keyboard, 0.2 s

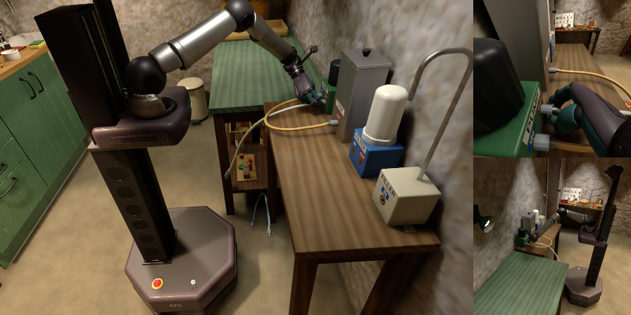R 300 558 1036, 60 79 -13, -19 -1 -98, 7, tips 13 39 122, 24 66 127, 5 57 124, -10 42 56, -22 42 51. Base. Camera 1402, -4 62 78, 100 7 0

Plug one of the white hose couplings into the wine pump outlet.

> r1 w1 e1 x7 middle 0 -1 0 ring -1 2 -1
